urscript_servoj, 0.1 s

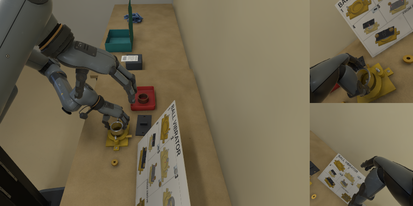R joints 75 73 -30 112 -101 101 -129, 483 -148 473, 0 0 -100, 100 0 0, 96, tips 17 -13 122, 29 106 123, 6 107 125, -18 107 121. L joints 10 44 -53 126 0 -77 67, 454 108 65, 0 -1 -100, -100 1 0, 51, tips 17 -13 124, 27 -81 125, 6 -81 125, -14 -43 56. Torso joints 753. Base. Camera 552 -531 778, 9 73 -68, 99 -13 -1
servoj([1.3045, 1.2799, -0.5309, 1.9583, -1.7576, 1.7577, -2.2523]) # right
rq_move(0) # right
set_thumb([0.017, -0.013, 0.122]) # right
set_index([0.029, 0.106, 0.123]) # right
set_middle([0.006, 0.107, 0.125]) # right
set_ring([-0.018, 0.107, 0.121]) # right
servoj([0.1821, 0.7623, -0.9241, 2.2014, -0.0037, -1.3450, 1.1627]) # left
rq_move(120) # left
set_thumb([0.017, -0.013, 0.124]) # left
set_index([0.027, -0.081, 0.125]) # left
set_middle([0.006, -0.081, 0.125]) # left
set_ring([-0.014, -0.043, 0.056]) # left
set_torso([0.753])
set_base([0.000, 0.000, 0.0000])

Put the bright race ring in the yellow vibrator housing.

servoj([0.1761, 0.7613, -0.9285, 2.1932, -0.0131, -1.3342, 1.1660]) # left
rq_move(159) # left
set_thumb([0.020, -0.048, 0.115]) # left
set_index([0.025, -0.063, 0.122]) # left
set_middle([0.006, -0.062, 0.120]) # left
set_ring([-0.013, -0.043, 0.056]) # left
set_base([0.000, 0.000, 0.0003])
